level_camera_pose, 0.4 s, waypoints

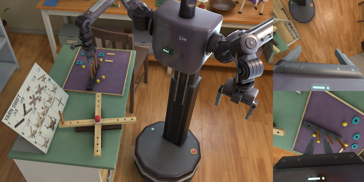R -278 1100 1293, 0 100 0, -40 0 92, 28. L 379 793 669, 0 100 0, 83 0 -56, 110. Base. Camera 2084, 1 72 69, 100 -1 0
R430775573500600500460500592028 L595698417500600500583500444110 B500500500

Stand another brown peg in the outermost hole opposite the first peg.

R430791574
